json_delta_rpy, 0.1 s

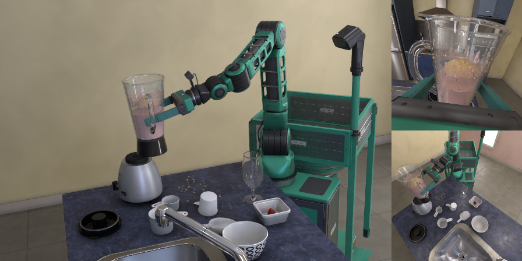R 814 -330 331, 67 -69 -26, -72 -69 -4, 119. Camera 2224 701 932, -80 -47 -36, -49 87 -6

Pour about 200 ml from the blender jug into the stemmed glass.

{"arm": {"position": {"x": -0.8, "y": 20.8, "z": -0.4}, "rotation": {"roll": 1.3, "pitch": -1.1, "yaw": 0.0}, "grip": 0.85}}
